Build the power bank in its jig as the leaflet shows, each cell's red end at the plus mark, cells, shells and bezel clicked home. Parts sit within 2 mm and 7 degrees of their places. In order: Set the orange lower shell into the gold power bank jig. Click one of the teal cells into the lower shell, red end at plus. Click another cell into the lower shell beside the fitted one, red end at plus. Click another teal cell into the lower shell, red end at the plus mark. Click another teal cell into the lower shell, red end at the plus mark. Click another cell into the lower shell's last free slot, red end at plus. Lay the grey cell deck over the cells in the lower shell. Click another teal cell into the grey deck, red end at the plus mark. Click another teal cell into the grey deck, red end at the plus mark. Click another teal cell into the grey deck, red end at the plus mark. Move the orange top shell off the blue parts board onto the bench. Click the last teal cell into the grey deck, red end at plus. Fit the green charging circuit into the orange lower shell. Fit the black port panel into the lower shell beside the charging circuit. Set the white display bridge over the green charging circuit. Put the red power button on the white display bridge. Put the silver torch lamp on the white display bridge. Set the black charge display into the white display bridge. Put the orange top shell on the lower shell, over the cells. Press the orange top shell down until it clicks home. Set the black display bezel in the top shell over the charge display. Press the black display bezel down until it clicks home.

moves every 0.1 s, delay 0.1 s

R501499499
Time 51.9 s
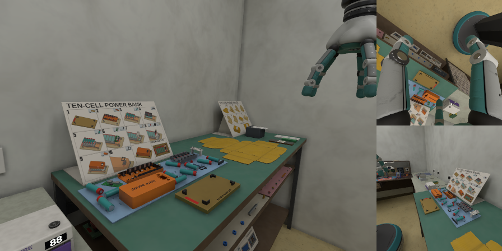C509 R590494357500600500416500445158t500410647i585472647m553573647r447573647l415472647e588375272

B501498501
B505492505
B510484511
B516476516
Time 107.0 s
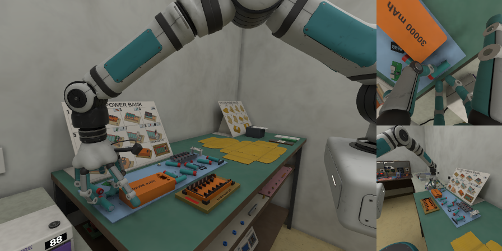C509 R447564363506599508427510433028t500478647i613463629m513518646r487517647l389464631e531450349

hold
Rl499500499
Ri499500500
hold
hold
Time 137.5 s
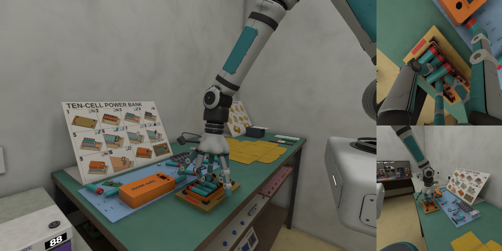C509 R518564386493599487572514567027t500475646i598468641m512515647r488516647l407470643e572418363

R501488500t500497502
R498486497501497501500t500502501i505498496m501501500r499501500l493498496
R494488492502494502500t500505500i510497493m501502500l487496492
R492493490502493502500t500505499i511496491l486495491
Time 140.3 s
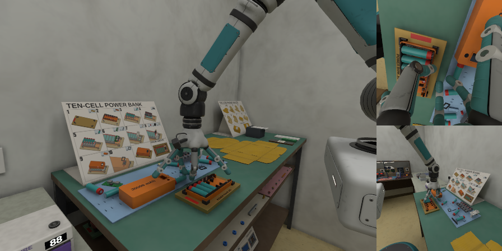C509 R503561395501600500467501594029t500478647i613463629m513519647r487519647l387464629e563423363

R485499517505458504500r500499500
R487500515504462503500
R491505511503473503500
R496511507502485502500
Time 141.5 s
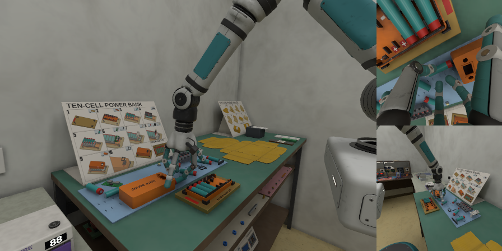C509 R495566403493600506416491553028t500478647i613463629m513518646r487518647l387464629e558427367

R502509500
R502505500
hold
hold
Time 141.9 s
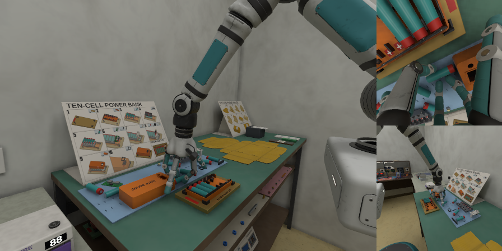C509 R495569403493600506416491553028t500478647i613463629m513518646r487518647l387464629e556428368

R501499500
Rt500502500m499499500r501498500
Rt500505500m498496500r503496500
Rt500505500r503495500
Rt500505500m497496500r503495500
Rt500501500m497496500r504495500
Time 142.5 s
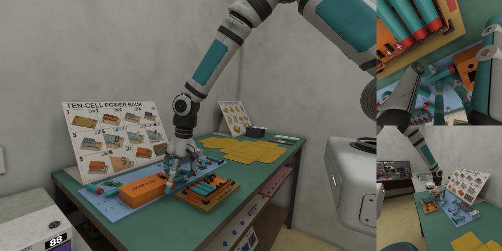C509 R495569403493600506416491553021t500482647i613463629m511516647r489514647l387464629e556428368

Rm500500499r504495500
Rt500504498m499498498r502498498
Rt500508496i498501502m498496497r502497496l503501503
Rt500511494i495502505m496494497r503495495l506502505
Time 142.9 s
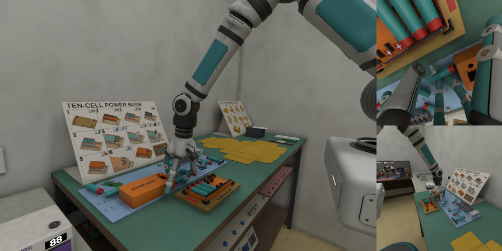C509 R495569403493600506416491553018t500482647i613463629m510515646r492512647l387464629e556428368

Ri493503506m496493497r503493496
Ri493502506l506502505
Rt500509496i494502505r503492496l506502505
Ri494502505l506502505
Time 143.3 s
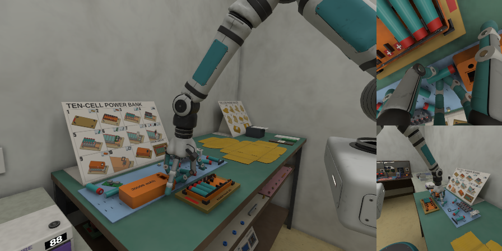C509 R495569403493600506416491553016t500484646i606466635m509514646r492513646l394466635e556428368

Ri494502504l506502504
Ri496501503m498494497l506502504
R501497500l507502504
R502489500500501500500i497501502r502492496l507502504
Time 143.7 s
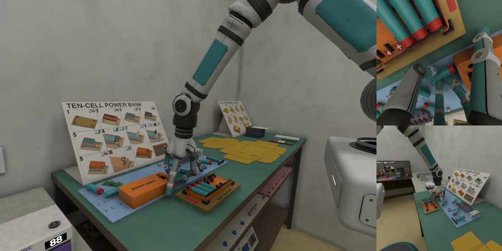C509 R495569403493600506416491553016t500484647i600467640m509514646r492513646l401468640e557428368

R503480499499504500500i499500500l506502503
R510476496497515500500l505502503
R519479493495528500500i499500501l504501502
R524487490493537500500i496502503l503501502
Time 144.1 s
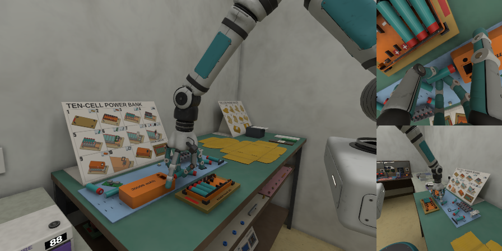C509 R498562402494600504425493566016t500484647i599468640m510514646r491512646l408470644e563423365

R526494488492541501500
R527499488492542503500i500500499r502492496
R528500488493542504500
R529499487494542505500i501500499l500500499
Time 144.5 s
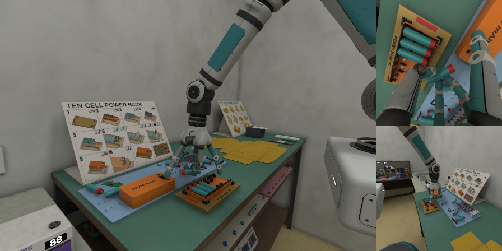C509 R510560396490599497484502599016t500484647i596469642m509514646r491512646l410471645e571418363

R528499487494542505500i496501502m499493497
R526499488495539505500i494502503
R523500490497534505500
R517501492499525504500i496501502r501492496
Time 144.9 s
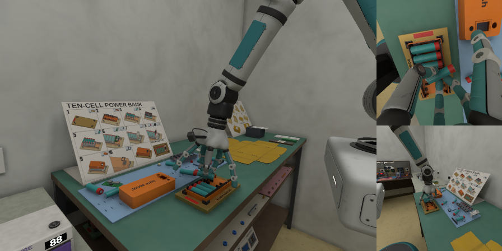C509 R520560391480598498540510591016t500483647i592470644m510514646r491512646l410471645e580414359

R511503495499515503500
hold
R502501500500502500500
hold
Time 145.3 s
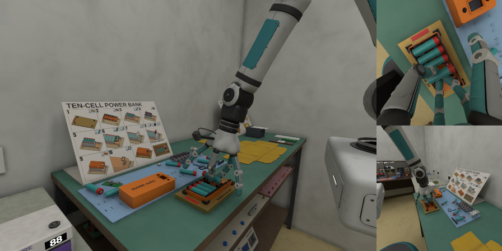C509 R523561389478597501552512584016t500483647i590471645m510514646r491512646l410471644e581413358

R501499500
hold
hold
hold
R501500500500502502500
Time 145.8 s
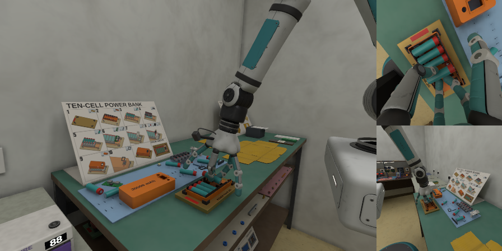C509 R523561389478598501553511584016t500483647i590471645m510514646r491512646l410471644e581413358

R501502499500505503500
R501504500t500510495r500492497l501500501
R501505500
R500504500498500497500
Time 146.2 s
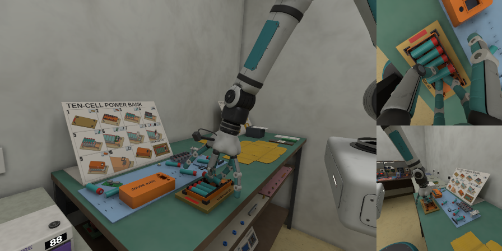C509 R523562389476597502556512582016t500483647i590471645m510514646r491512646l410471645e580414359

R500503500495500494500
R500502501494500493500
R501502501494500493500
R502502501496500495500
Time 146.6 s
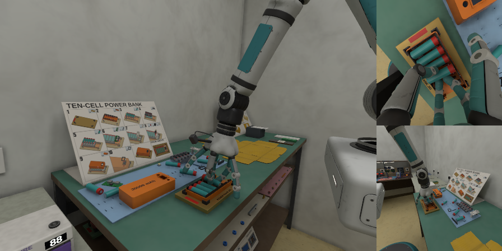C509 R523563389484599495557513581016t500484647i590471645m510514646r491512646l411471645e577415361

hold
hold
hold
R501499500
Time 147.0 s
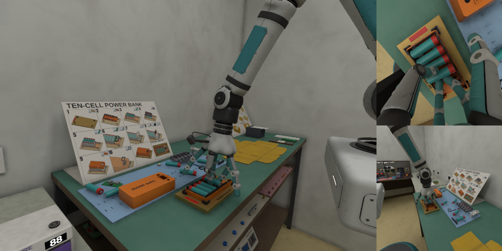C509 R523564389487599493558514581016t500484647i590471645m510514646r491512647l411471645e576416362

hold
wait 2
Rt500506497m500496499r500495498
R501500500t500501500m500499500r500499500
R501501499t500499500m500501500r500501500
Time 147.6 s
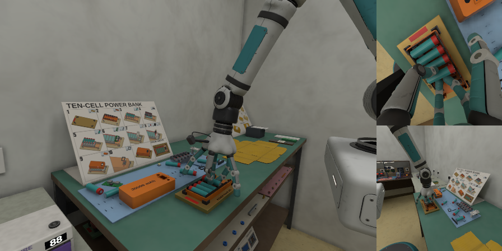C509 R523564389487599493558513581017t500483647i590471645m510514647r491513647l411471645e576416362

Rr499500500
Rt500498500m501500499r499500499
Rt500497500m501500499r499500499
Rt500494500m503502499r497502499
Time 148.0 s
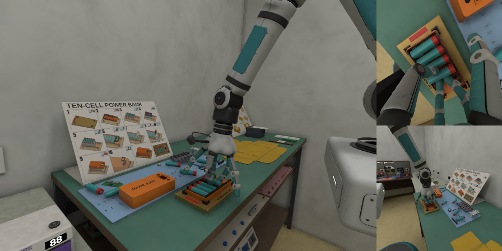C509 R523564389487599493558514581019t500483646i590471645m510516646r491515647l411471645e576416362

Rt500494501
Rt500493502r497502500
Rt500493503m500500501r499501501
Rt500493503
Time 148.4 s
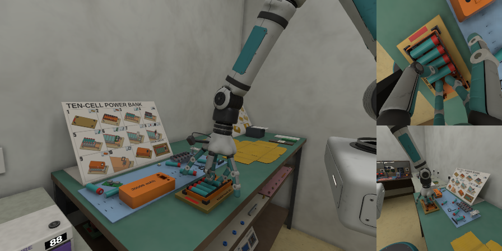C509 R523564389487599493558513581025t500481645i590471645m513518646r488517647l411471645e576416362

Rt500492503m499499500
R501497500
R501492500t500492504
R499488498500501500500
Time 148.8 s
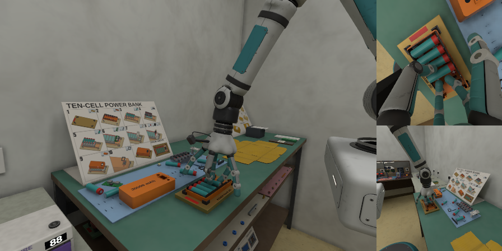C509 R523562389487599493558513581028t500475648i590471645m512517646r488517647l411471645e577415361

R494487496498503498500t500502499i511496494l488496494
R491490495497505497500t500505498i515495491m501500500l485495491
R491495495497505497500t500505498i518495488r500501499l487496492
R493500496497504497500l493498495
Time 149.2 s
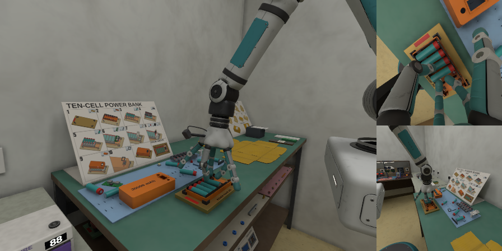C509 R519559387490599490563514576026t500478647i605466636m512517646r488517646l399467639e577415360

R497504498i509497492m500501501r500501500l489497491
R500507499l489496490
R501508500i504498497l493497493
R501508500
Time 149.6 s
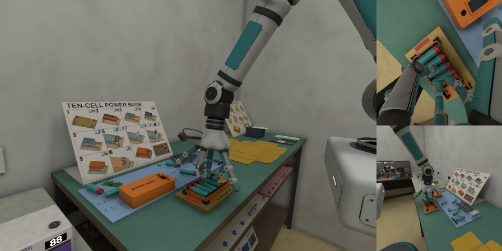C509 R518561386491599489564514575025t500478647i611464630m512516646r487515646l391464633e574416361

R502509500l498499498
R502507500l498500498
R502505500r500504502
Rm502505503r499506503
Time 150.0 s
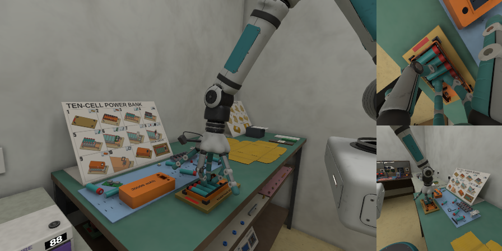C509 R518563386491599489564514575021t500478647i613463629m511513645r489513645l393465635e573417362

Rm502507503r499507503l497499498
Rm503508503r498508503
Rm503508504r498509504l496499497
Rm503509504r498509504l496498496
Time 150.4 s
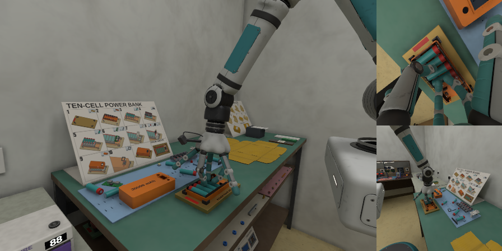C509 R518563386491599490564514575021t500478647i613463629m511513645r489514645l391465633e573417362

R501500501t500499500m504511504r497511504
R500491501r496512505l497499497
R494482501501499500500m505511504r496512504
R479478499502497499500m502504501r498504501
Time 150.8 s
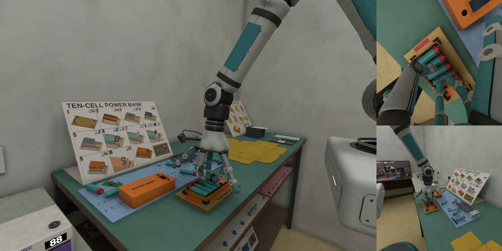C509 R516558387492599490564513576036t500478647i613463629m515524648r485525649l389464631e575416360

R463482498503494498500m499497499r501496498
R451491498504493497500m498494498r501494498
R447498498505493496500r501495498
R446499497505493496500r501497499
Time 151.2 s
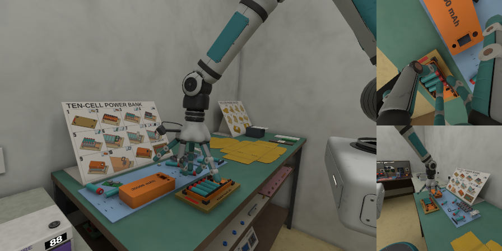C509 R498555386497600495557505582031t500478647i613463629m514519647r486520647l389464631e565420359

R447499497505492497500
R448499497505492498500
R448499498505493498500
R447498498505493498500
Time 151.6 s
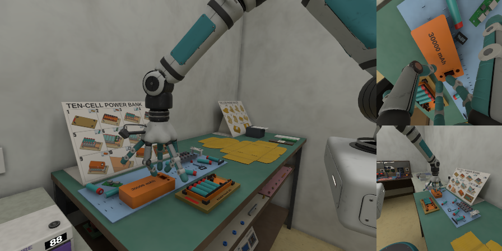C509 R475555385503600503547496588029t500478647i613463629m513518647r487518646l389464631e550430358

R447499498504494498500
R447499498503496499500
R447499498
R447499498
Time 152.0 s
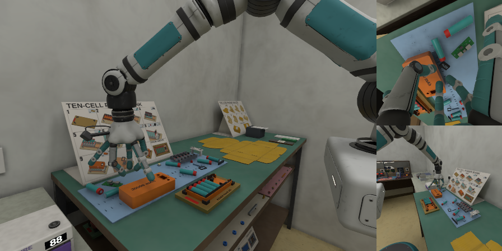C509 R449555384505600507542491590029t500478647i613463629m513518647r487518646l389464631e536444358

R451503498
R459513498
R471520499
R485520501
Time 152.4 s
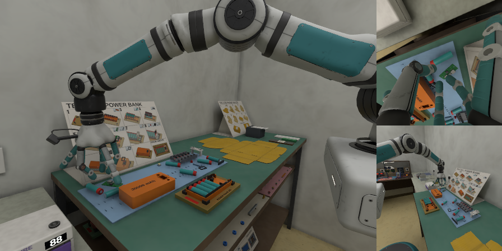C509 R433561383505600507542491590029t500478647i613463629m513518647r487518646l389464631e525464358

R495513501
R501505500
R502500500
hold
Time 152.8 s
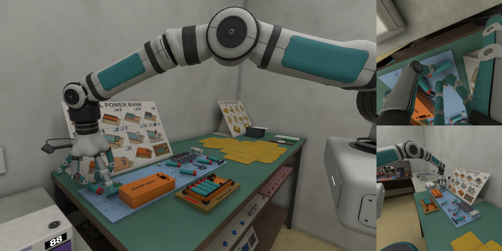C509 R432564383504600507542491590029t500478647i613463629m513518647r487518646l389464631e524468358

hold
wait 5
R502504501
R502510501
R501512501500499500500
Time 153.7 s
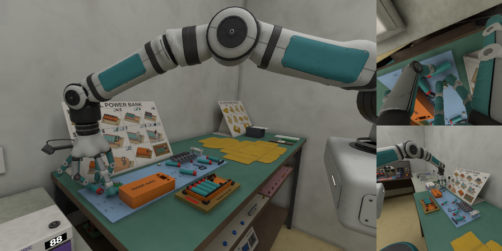C509 R432566383504600507542492590029t500478647i613463629m513518647r487518646l389464631e524469358

R501509500
hold
R502500500
hold
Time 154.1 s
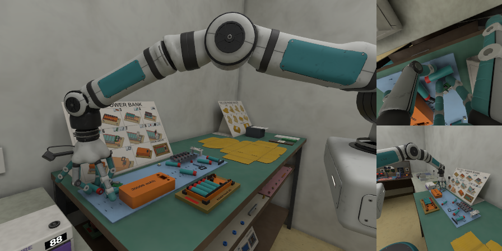C509 R432569383504600507541491591029t500478647i613463629m513518647r487518646l389464631e523470358

hold
Rt500503500m498497500r502497500
Rt500505500m497496500r502496500
Rt500505500m497496500r503496500
Rt500505500m497496500r503496500
Rt500505500m497495500r503496500
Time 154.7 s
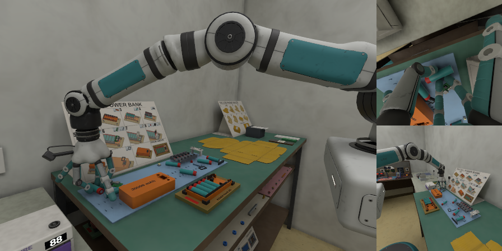C509 R432569383504600507541491591020t500482647i613463629m511515647r490514647l389464631e523470358

Rt500500499m500499500r503496500
Rt500499499m500500499
Rt500505497m497495497r502498498l499500499
Rt500510496i495502504m495493496r502496497l501500501
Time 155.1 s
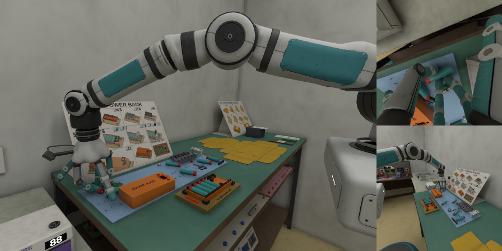C509 R432569383504600507541491591018t500482647i613463629m511515647r491512647l389464631e523470358

Rt500512495i494502505m494492496r503494496l505502504
Ri494502505m495492496l507502506
Ri494502505r504493496l507502505
Ri494502505l506502505
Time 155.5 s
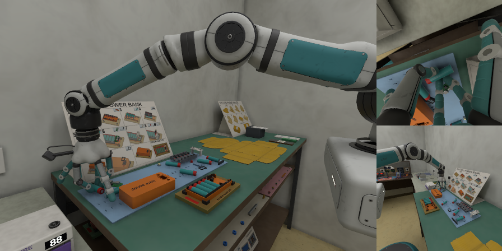C509 R432569383504600507541491591015t500484647i606465635m509514647r491513647l395466636e523470358

Ri494502504m497492496l506502504
Ri494502504l506502504
R502493500i494502504l503501502
R502482500500499500500i493502504r503493496l504501502
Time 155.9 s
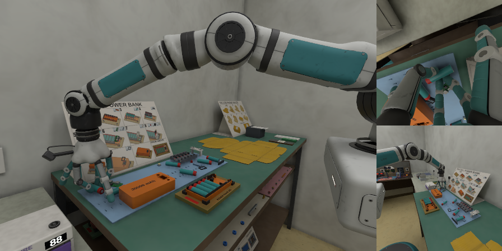C509 R432569383504600507541491591015t500484647i600467639m509514647r492513647l402468641e523470358

R509472501500492500500i493502504m496492496
R522467502500481499500t500509496i494502504l503501502
R535471504500470498500i495502503l504501502
R545485505500461497500
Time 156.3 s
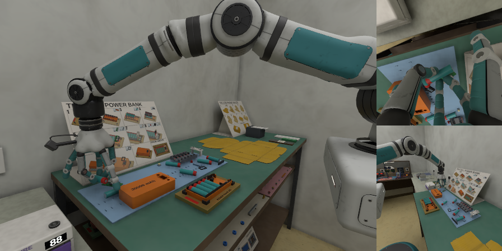C509 R438558384503600508523491597015t500484647i593470644m509513647r492512646l405469642e530454358

R550496505500455497500t500510495i499501500m497492496l502501501
R552499505501453497500i499500500r502493496l502501501
R552499505502454497500
R552500505502454497500
